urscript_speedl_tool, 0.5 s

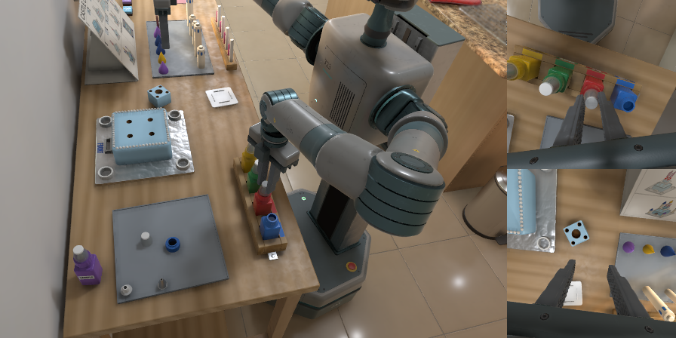R -231 699 1149, 0 100 0, -20 0 98, 56. L 102 771 618, 0 100 0, 64 -1 -77, 24. Base. Camera 1767, 7 75 65, 100 -9 0

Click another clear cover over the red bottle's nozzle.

speedl(in_tool([0.000, 0.000, 0.000, 0.00, 0.00, 0.00]), a=5) # right
rq_move(143) # right
speedl(in_tool([0.002, 0.002, -0.014, 0.00, 0.00, 0.00]), a=5) # left
rq_move(255) # left
set_base([0.000, 0.000, 0.000])
